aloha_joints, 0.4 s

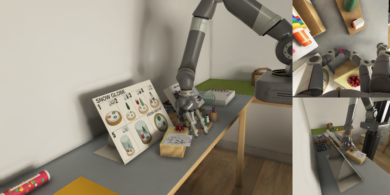R joints -9 43 4 122 -14 18 -138, 482 92 33, 0 0 -100, -90 44 0, 11, tips 0 -18 176, 30 111 168, 0 16 177, -30 111 168. Torso joints 835. Camera 4 1113 518, 56 -79 -27, -82 -56 -6
[-0.158, 0.745, 0.063, 2.133, -0.247, 0.310, -2.400, 0.07, 0.000, -0.018, 0.176, 0.030, 0.111, 0.168, 0.000, 0.016, 0.177, -0.030, 0.111, 0.168, 0.835]

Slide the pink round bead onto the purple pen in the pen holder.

[-0.153, 0.724, 0.069, 2.139, -0.252, 0.329, -2.405, 0.00, 0.000, -0.016, 0.175, 0.030, 0.110, 0.168, 0.000, 0.013, 0.176, -0.030, 0.111, 0.168, 0.835]
